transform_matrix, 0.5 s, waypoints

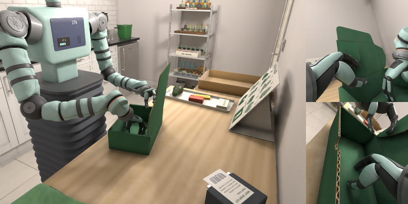R 439 -51 16, -2 -4 -100, 46 89 -4, 39, tips 13 13 104, 17 64 106, 4 66 105. L 457 64 119, 43 -78 -46, -72 2 -70, 38, tips 13 -12 104, 18 -63 105, 4 -64 105. Base. Camera 855 -722 528, -40 82 -41, 89 45 2
right matrix: -0.886 0.463 -0.018 0.439 0.464 0.885 -0.037 -0.051 -0.001 -0.041 -0.999 0.016; gripper: 0.039; thumb: 0.013 0.013 0.104; index: 0.017 0.064 0.106; middle: 0.004 0.066 0.105
left matrix: -0.549 -0.718 0.428 0.457 -0.630 0.019 -0.776 0.064 0.549 -0.696 -0.463 0.119; gripper: 0.038; thumb: 0.013 -0.012 0.104; index: 0.018 -0.063 0.105; middle: 0.004 -0.064 0.105
base: 0.000 0.000 0.000

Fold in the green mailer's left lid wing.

right matrix: -0.887 0.461 -0.029 0.438 0.462 0.885 -0.053 -0.052 0.001 -0.061 -0.998 0.008; gripper: 0.045; thumb: 0.012 0.013 0.104; index: 0.020 0.072 0.106; middle: 0.003 0.069 0.107
left matrix: -0.577 -0.680 0.453 0.481 -0.642 0.035 -0.766 0.062 0.505 -0.732 -0.457 0.116; gripper: 0.041; thumb: 0.013 -0.013 0.104; index: 0.018 -0.066 0.105; middle: 0.003 -0.068 0.106
